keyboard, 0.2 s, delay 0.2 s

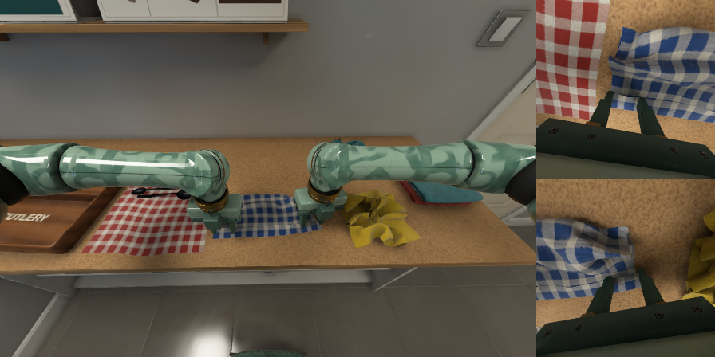R 119 432 258, -1 100 0, 98 1 18, 41. L -118 431 234, 0 100 0, 100 0 0, 39. Base. Head 0 46. Camera 1266, 0 72 70, 100 0 0

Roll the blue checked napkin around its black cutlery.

R> f1 x5 L> f1 x3
